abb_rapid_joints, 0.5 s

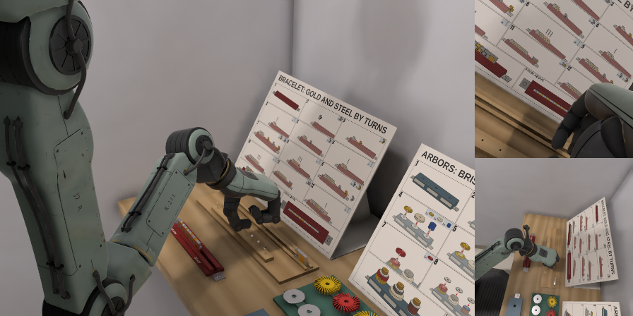R joints -37 -3 120 -25 -84 35, 489 217 56, 7 0 -100, 100 -5 7, 3, tips 22 41 128, 24 72 131, 8 52 90, -13 48 79. Torso joints 650. Camera -12 -724 756, 40 80 -45, 89 -45 -2
MoveAbsJ [-37.1,-2.9,119.9,-25.0,-84.1,35.3], vmax, fine, tool0;
g_MoveTo 2.6;
Set_thumb [22.1,40.6,128.4];
Set_index [24.0,72.3,130.7];
Set_middle [8.3,52.2,89.6];
Set_ring [-13.3,48.1,79.4];
Set_torso [650.2];

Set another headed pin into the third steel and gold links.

MoveAbsJ [-37.6,-3.7,118.3,-25.6,-81.9,36.8], vmax, fine, tool0;
g_MoveTo 2.8;
Set_thumb [21.7,41.1,128.4];
Set_index [23.6,71.5,130.6];
Set_middle [8.2,52.7,89.0];
Set_ring [-13.3,48.1,79.5];
